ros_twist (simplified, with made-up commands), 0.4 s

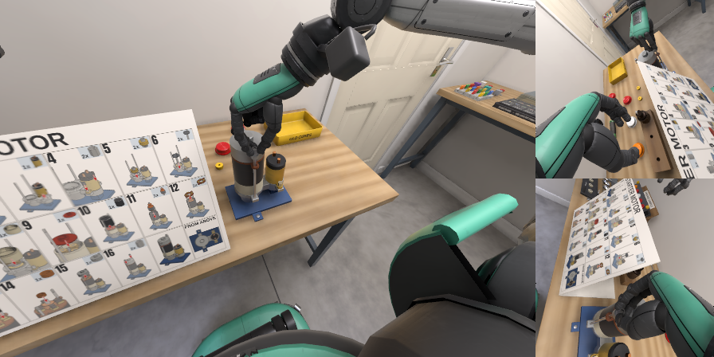R 379 -124 214, 0 0 -100, 49 87 0, 0, tips 15 38 124, 24 55 125, 6 52 125, -10 41 57, -22 41 52. L 494 212 338, 1 0 -100, -18 98 0, 41, tips 15 -19 124, 24 -75 126, 6 -75 126, -10 -40 66, -21 -39 59. Base. Camera 137 -34 420, 60 -30 -75, -39 -92 5

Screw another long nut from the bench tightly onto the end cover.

right_twist: {linear: {x: -0.005, y: 0.002, z: -0.001}, angular: {x: 0.01, y: 0.00, z: -1.79}}
right_gripper: {position: 0.000}
right_thumb: {thumb_x: 0.000, thumb_y: 0.003, thumb_z: 0.000}
right_index: {index_x: 0.000, index_y: 0.000, index_z: 0.000}
right_middle: {middle_x: 0.000, middle_y: 0.000, middle_z: 0.000}
right_ring: {ring_x: -0.002, ring_y: 0.004, ring_z: -0.003}
right_little: {little_x: -0.001, little_y: 0.003, little_z: -0.002}
left_twist: {linear: {x: 0.000, y: 0.000, z: 0.000}, angular: {x: 0.00, y: 0.00, z: 0.00}}
left_gripper: {position: 0.041}
left_thumb: {thumb_x: 0.000, thumb_y: 0.000, thumb_z: 0.000}
left_index: {index_x: 0.000, index_y: 0.000, index_z: 0.000}
left_middle: {middle_x: 0.000, middle_y: 0.000, middle_z: 0.000}
left_ring: {ring_x: 0.000, ring_y: 0.000, ring_z: 0.000}
left_little: {little_x: 0.000, little_y: 0.000, little_z: 0.000}
cmd_vel: {linear: {x: 0.000, y: 0.000}, angular: {z: 0.000}}
